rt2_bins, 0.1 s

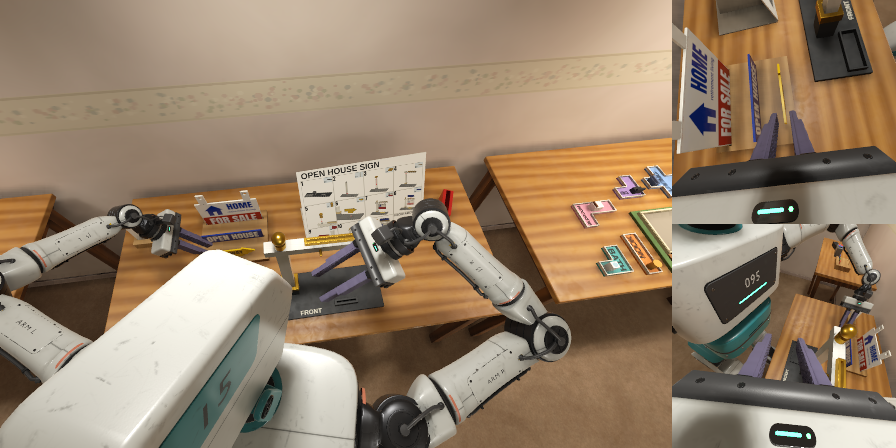R 282 -84 378, -33 70 -63, 90 43 1, 46. L 452 318 94, 13 -48 -87, -97 -26 0, 22. Base. Camera 67 -122 1008, 50 4 -87, 11 -99 2

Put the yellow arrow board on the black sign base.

0 128 128 128 128 128 128 162 129 125 123 128 128 128 212 128 128 128
